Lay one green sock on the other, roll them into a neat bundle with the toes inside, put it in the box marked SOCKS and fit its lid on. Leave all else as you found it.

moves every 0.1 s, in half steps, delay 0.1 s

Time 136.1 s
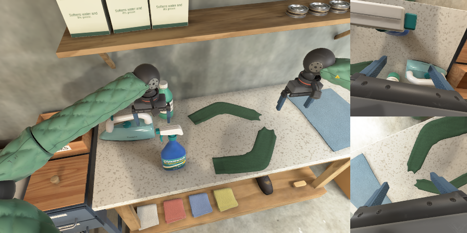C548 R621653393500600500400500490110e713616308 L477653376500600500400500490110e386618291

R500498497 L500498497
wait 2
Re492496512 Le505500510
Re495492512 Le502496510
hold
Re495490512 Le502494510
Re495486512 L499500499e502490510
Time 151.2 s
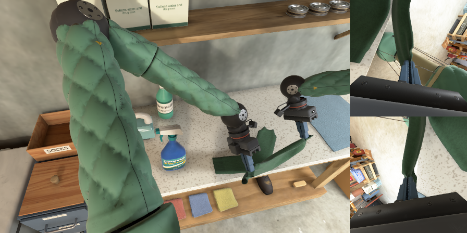C548 R632671366533578446461563567002e714576339 L568671330533578446539437433003e452549350

R489536506 L491538495e495550517
R475538531 L474540528499498499500e484550512
R464528548499500499500 L464530548e472542504
R459516557 L462516557e466534499
R460512558 L459514557e467534497
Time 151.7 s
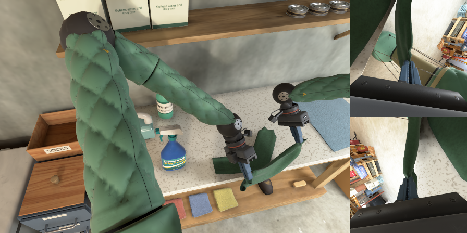C548 R629680370536574443461567563002e707580347 L566680331536574444540433438003e450556353

R462516557 L459518557e472536498
R463526555 L463526555e476542503
R463534555 L464536554e483546506
R465542550 L465542550e478560507
R469544542 L469544542e482566508
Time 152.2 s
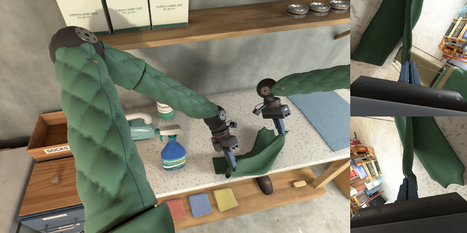C548 R619686385536574443461568562002e693583358 L556686346536574444540433437003e443563352

R475544534 L473544535
R480540528 L479542526e488568508
R484538521 L484538521e480572504
R488530516 L487532515e486562503
R492518509 L492518509e500534506
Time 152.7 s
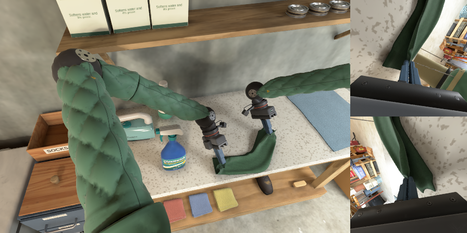C548 R613698395536574443461568563002e683591365 L549698356536574443540433438003e437578352

L496506502e502520504
R499498499 L499500499e506520505
Le504514504
hold
hold
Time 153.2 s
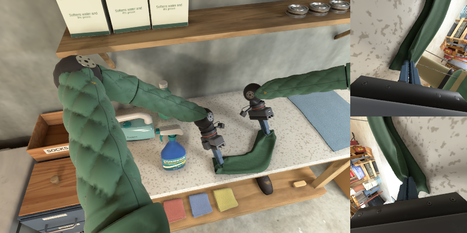C548 R612701397536574443461567563002e681592366 L548701357536574444540433437003e436581353

R497494497500500500526 L499494499500500500525
R497490497 L499490499
R500488497 L498490496
R499482499 L497484497
R491456510 L489458512
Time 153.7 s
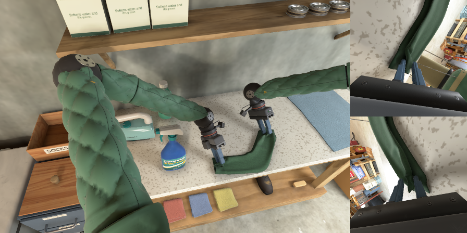C548 R612700397536574443461567563028e681592366 L548700357536574444540433437028e436580352

R489428517 L488432525503502500500
R529422494e521466486 L516442533509516502500
R580432460e569462457 L554468536516530506500
R609440443e589468441 L580486537522534509500
R608446450503498503500e589478435 L584488539523536510500
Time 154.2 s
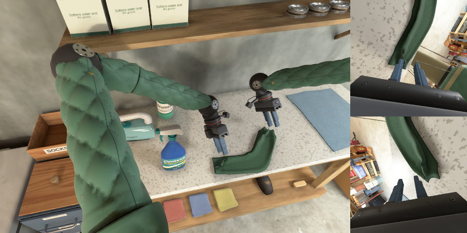C548 R618685395536574443461567563028e690583360 L552689364528578445534438430028e442572354

R571482500515486519500e568498449 L580490540524536509500
R531522555527472536500e540518471 L576492542524536506500
R508536589534462539500e527526482 L570498542526536502500
R509530600539458538500e525524482 L573502542525536499500
R517518603543454533500 L578502542527536497500e603504518
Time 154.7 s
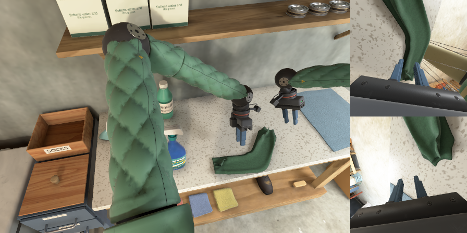C548 R634684400527589462438546564028e708582347 L573688375507590457511457411028e471565362

R525506604545452528500 L581502539525534496500e600510515
R530492601546450523500 L581502539525534496500e594514513
R534482602549450518500 L578506542525536496500e591520510
R539470603550448510500 L580506543525536496500
R541462597550448502500 L577506543525534496500
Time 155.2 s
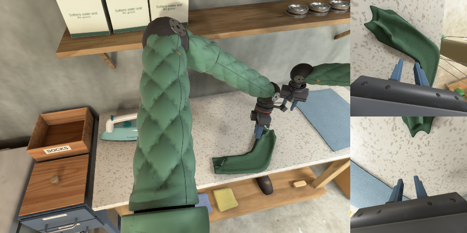C548 R642685427510599508408506539028e719584337 L595689387499597478479478405028e496563364

R544452591549450496500 L576504542525532496500
R543450577545456492500 L567502537522530496500
R532460551534470493500 L546500523515520495500e533546508
R514478523517486496500 L522500509508510497500e506550511
R499490507507496498500
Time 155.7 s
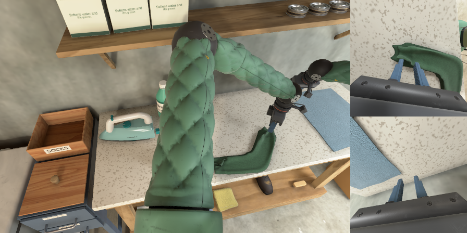C548 R653676448501588547400500501028e727586327 L614691397498600497454496411028e511567365

hold
hold
L500496497
hold
hold
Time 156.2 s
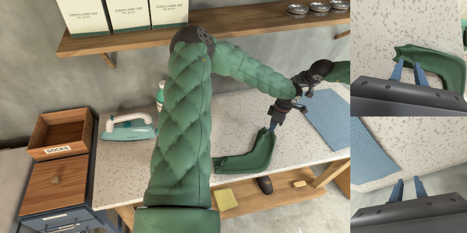C548 R654675450501587549400501499028e727587326 L614691397499600498453498412028e511569365

R527466527521480489540 L499524499500500500522
R548440552537462480540 L499548499
R540452539529470486540 L500550497
R513478512513488495540 L499534499
R499494499504498498526 L497530497e505552507
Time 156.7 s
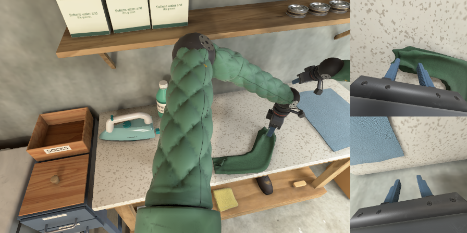C548 R661667457498577563402511483054e731587321 L614699397499600498453498412050e512575366

Re488498516 L496528499e498562509
R497496497 L496518499e496556507
L499506499
hold
hold
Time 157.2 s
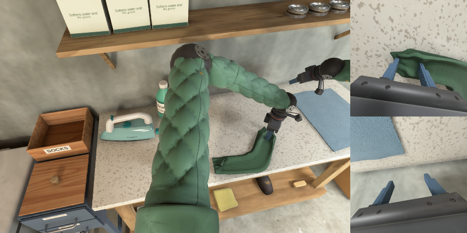C548 R661667457498576565402512482080e731586321 L614705398499600498453498412050e510583368

hold
hold
L497504494501500499490
L495504490501500499490
L494504489500500500490
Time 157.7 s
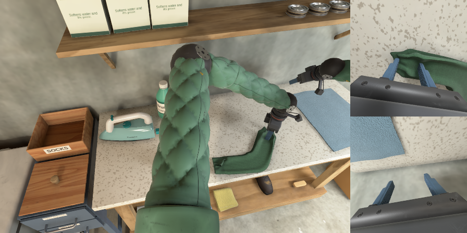C548 R661667457498576565402512482080e731586321 L614705398499600499453498412050e510583368

L494504489500500500490
L494504489500500500490
L494504489500500500490
L494504489
L494498486
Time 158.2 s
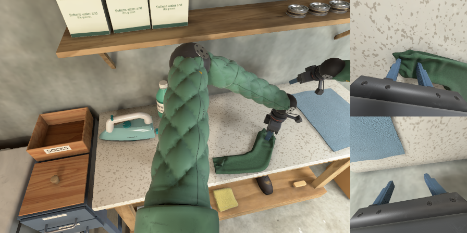C548 R661667457498576565402512482080e731586321 L613705396499600499453498412040e509582368

L492474482501500499500
L491450481503500497500
L491446483503500497490e493472496
L491462486500500500470e500486497
L495480490e504508501
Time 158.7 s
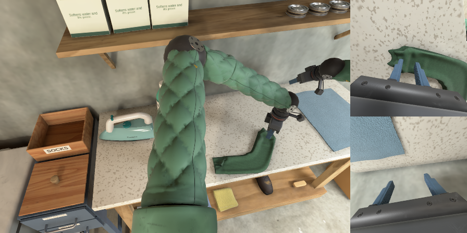C548 R661667457498576565402512482080e731586321 L611698393500600500453500412030e506575367

Le506516503
hold
hold
hold
hold
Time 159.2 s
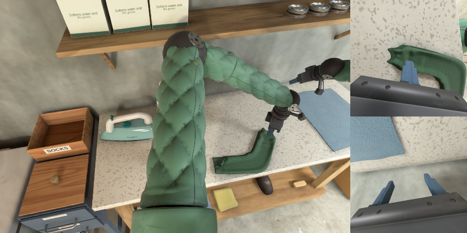C548 R661667457498576565402512482080e731586321 L611696392500600500453500412000e505573366

hold
hold
L500496497
hold
hold
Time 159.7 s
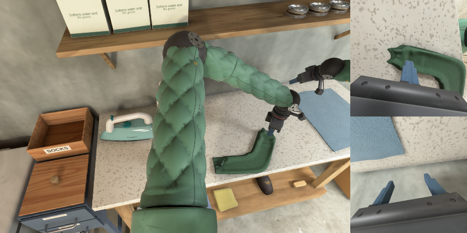C548 R661667457498576565402512482080e731586321 L611695392500600500453500412000e505573366

hold
L500500503500502500540
L500502508500502500540
L501504511500500500540
L502506510500500500540
L502506510500500500525
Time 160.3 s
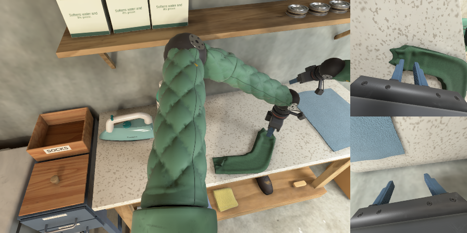C548 R661667457498576565402512482080e731586321 L612697394500600499452499412036e506575367

L500508508
L500516506500500500500
L500524503
L499528501
L497528500
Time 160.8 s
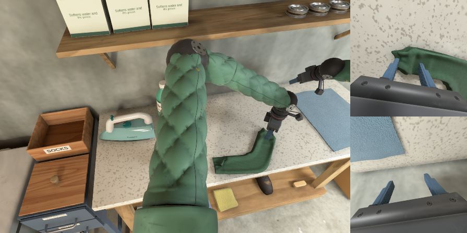C548 R661667457498576565402512482080e731586321 L612702396499600499452499412050e507579367

L497518497
L498508496
hold
hold
hold
L497504494500500500490
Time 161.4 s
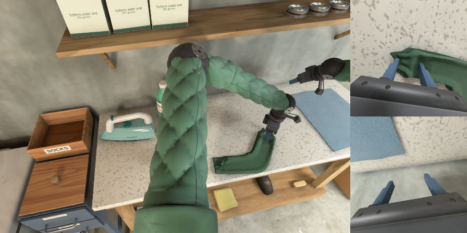C548 R661667457498576565402512482080e731586321 L612705396499600499452499412050e508582368

L495502490500500500490
L494502489500500500490
L494502489501500499490
L494502489501500499490e510512501
L494502489500500500490
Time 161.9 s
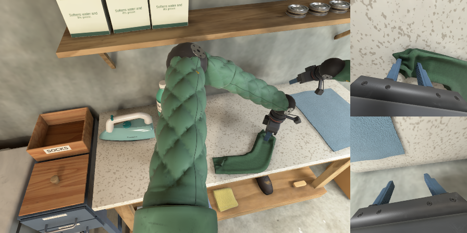C548 R661667457498576565402512482080e731586321 L612705395500600499452499412031e507582368

L494502492500500500490
L494502492500500500490
L495502493500500500490
L497502494500500500490
L497502497503500500494
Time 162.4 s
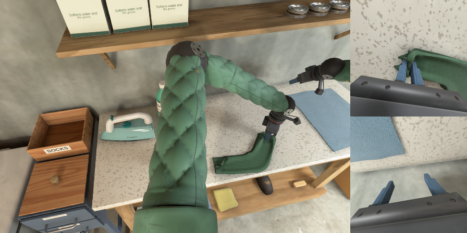C548 R661667457498576565402512482080e731586321 L611705393499600498452498412010e507580368

L497502497503500500495
hold
L497500497
L495488493
R491496495500498500500 L494472489503500497500
R452494481502488504500 L492454485
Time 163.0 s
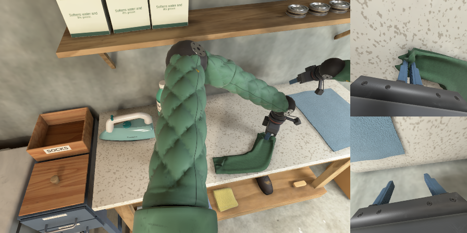C548 R661667457498576565402512482080e731586321 L611704393499600499452499412007e507580367

R412490463505478510500 L486438479e490470496
R392488453506474511500 L477420468500498500500e477456493
R390488448506472511500 L467408462500496497500e461446489
R391488444506472511500 L453410468498494496500
R394484444506472511500 L440420480497492497500
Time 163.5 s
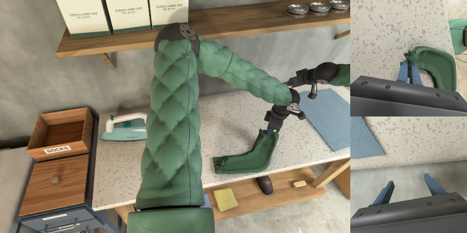C548 R641665449481573565407506465080e731587321 L606687387501600501454501411007e499565365

R398482442505472513500e491502513 L426432489497492497500
R398480437506470514500e492500512 L416434494497492494500e414472481
R404476434506472514500e495502509 L415436495497494494500
R406472428506472514500e496504507 L412434496497494497500
R407470424508472515500e496504507 L412432496497492497500
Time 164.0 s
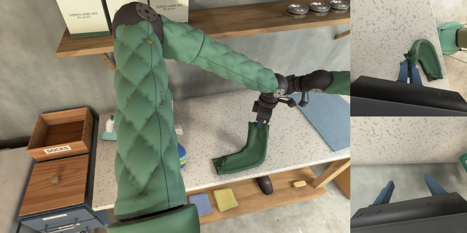C548 R614661434457566561418499443080e731588322 L587669384506600499460501409007e476552359

R410470421508472515500e495504509 L412432496498492496500
R414468419508474515500e495504509 L416432494498494496500
R418468417506474514500e493500510 L421430495497494497500
R422464413508474515500e496500507 L425424496497492497500
R427460411508474515500 L430416496498492496500
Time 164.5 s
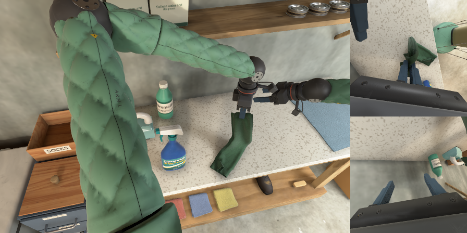C548 R591653413435555553434494425080e731589321 L565652383509600498465501406007e450544348

R432460408508474515500 L437412494498494496500
R433460407508474515500 L442408496500494497500
R441460408508476515500 L449410497499492499500e454480458
R448462415509478514500 L453416498497494497500e461484462
R466474442505486510500 L470444497499496499500
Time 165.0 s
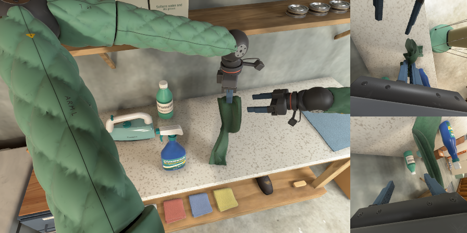C548 R574643390418542539454493412080e732591320 L549629383513599497472501404007e432536334

R480486471502492504500 L484472499
L496490499
R497498497
hold
hold
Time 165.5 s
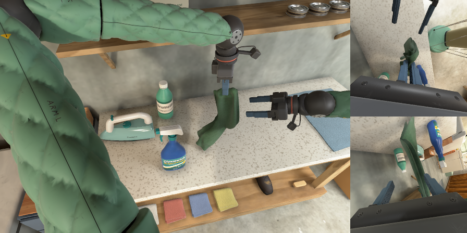C548 R570640383414537534460493408080e732592320 L545622383513599497474500404007e428534330

hold
hold
hold
hold
hold
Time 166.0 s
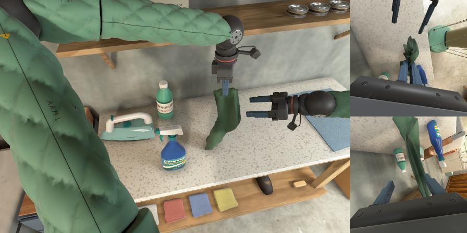C548 R570640383414537534460493408080e732591320 L545621383513599497473501404007e428534330

hold
hold
hold
hold
hold
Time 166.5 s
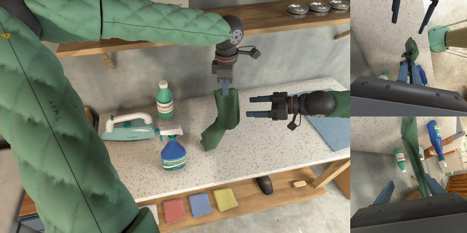C548 R570640383414537534460493408080e732591320 L545621383513599497473501404007e428534330

hold
hold
hold
hold
R494496495501500501500
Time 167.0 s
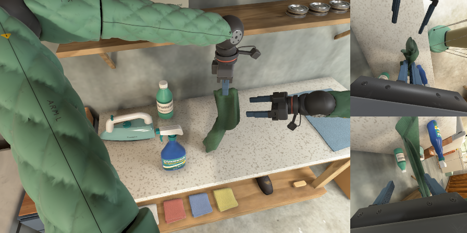C548 R570640383414537534460493408080e732591320 L545621383513599497473501404007e428534330

R488484489506494508500
R479464481511488518500
R473446476515482525500
R475440474518482525500
R482452481517488520500
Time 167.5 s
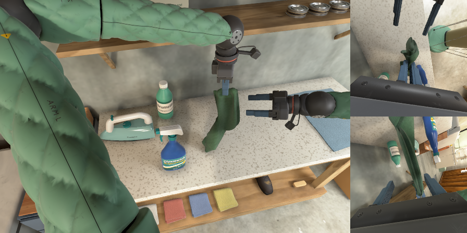C548 R566633380408525530468496405080e733594320 L545622383513599497473501404007e428534330

R491474489508494512500
R497490494503498506500
hold
hold
hold
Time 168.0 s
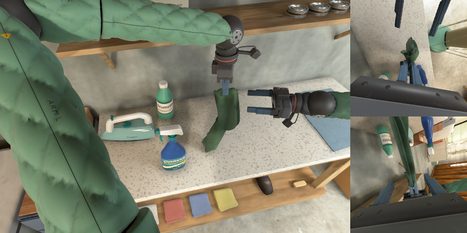C548 R565627378404514526474500403080e733598319 L545621383513599497473501404007e428534330

hold
hold
hold
hold
hold
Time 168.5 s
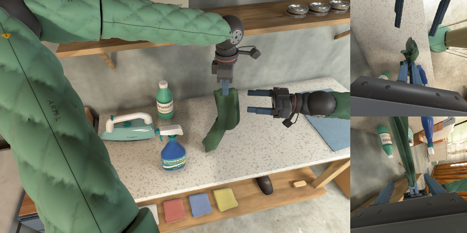C548 R565627378404514526474500403080e733598319 L545621383513599497473501404007e428534330

hold
hold
L522498490
L549498485
L563498482
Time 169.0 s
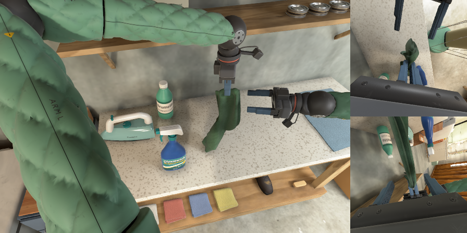C548 R565627378404514526474500404080e733598319 L548622382513599497474501404007e429534330

L561498480500500497500e551496530
L559498480
L549496482
L531496487
L514496494
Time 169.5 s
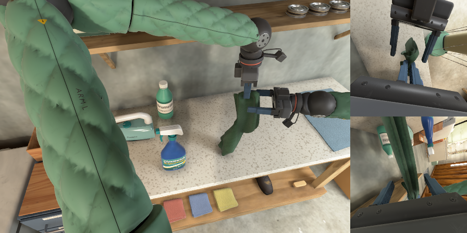C548 R565627378404514526474500403080e733598319 L564622378514599497473501404007e441531336

hold
L498498496
hold
hold
hold
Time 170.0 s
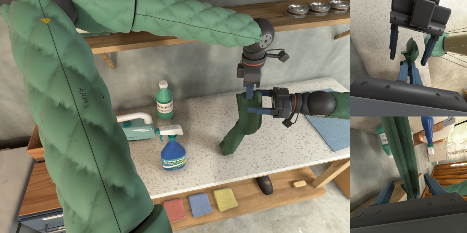C548 R565627378404514526474500403080e733598319 L565622378514599497473501404007e443531337

hold
hold
R496498496500500500460 L500496497
R496498496500500500460 L504496496
R497496497500500500460
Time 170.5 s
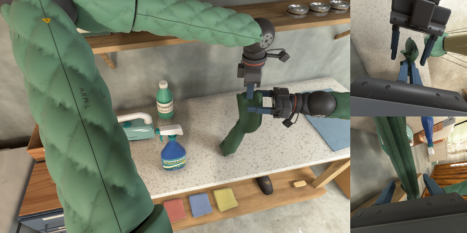C548 R565627378404514526474500403063e733598319 L565622378514599497473501404007e443531337

R497496497500500500460
R496498496500500500466
hold
hold
hold
